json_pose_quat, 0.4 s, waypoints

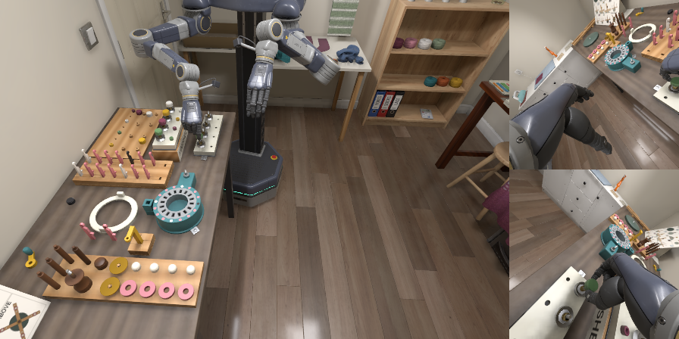R 592 -17 936, 0 0 -100, 92 40 0, 11, tips 16 29 124, 15 66 125, 7 45 63, -10 43 56, -22 42 51. L 559 204 1097, 0 0 -100, -100 0 0, 96, tips 15 12 123, 21 -106 124, 4 -106 125, -13 -107 122, -28 -104 102. Base. Camera 1361 421 1629, -67 -18 -72, -27 96 1
{"right": {"position": [0.592, -0.017, 0.936], "rotation": [0.001, 0.549, 0.836, 0.001], "gripper": 0.011, "thumb": [0.016, 0.029, 0.124], "index": [0.015, 0.066, 0.125], "middle": [0.007, 0.045, 0.063], "ring": [-0.010, 0.043, 0.056], "little": [-0.022, 0.042, 0.051]}, "left": {"position": [0.559, 0.204, 1.097], "rotation": [0.001, 0.707, -0.707, -0.001], "gripper": 0.096, "thumb": [0.015, 0.012, 0.123], "index": [0.021, -0.106, 0.124], "middle": [0.004, -0.106, 0.125], "ring": [-0.013, -0.107, 0.122], "little": [-0.028, -0.104, 0.102]}, "base": [0.000, 0.000, 0.000]}

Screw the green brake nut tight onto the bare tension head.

{"right": {"position": [0.590, -0.017, 0.932], "rotation": [0.001, 0.549, 0.836, 0.000], "gripper": 0.000, "thumb": [0.017, 0.042, 0.120], "index": [0.017, 0.052, 0.121], "middle": [0.007, 0.045, 0.062], "little": [-0.021, 0.041, 0.051]}}
